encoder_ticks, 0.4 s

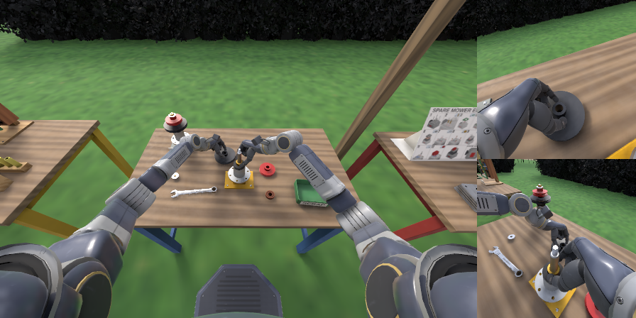R joints 31 47 -62 83 63 -61 17, 539 -5 948, -21 48 -85, 91 42 1, 13, tips 15 25 124, 15 62 126, 7 45 63, -10 43 56, -22 41 51. L joints 17 56 -62 37 75 -37 5, 692 79 831, -4 -48 -88, -100 9 0, 23, tips 15 -20 124, 15 -72 126, 6 -43 75, -10 -40 66, -22 -39 59. Torso joints 617. Base. Head 0 50. Camera 111 0 1473, 64 0 -77, 0 -100 0
2403,2583,1338,2991,2768,1351,2245,13,15,25,124,15,62,126,7,45,63,-10,43,56,-22,41,51,2241,2680,1341,2468,2901,1632,2103,23,15,-20,124,15,-72,126,6,-43,75,-10,-40,66,-22,-39,59,617,0,0,2048,2049,2618

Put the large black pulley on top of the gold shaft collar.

2402,2582,1337,2990,2767,1351,2245,0,17,46,118,18,42,118,7,45,63,-10,43,56,-21,41,51,2241,2681,1342,2466,2903,1632,2101,13,15,-26,124,15,-65,126,6,-44,74,-10,-40,67,-21,-38,59,617,0,0,2048,2049,2617
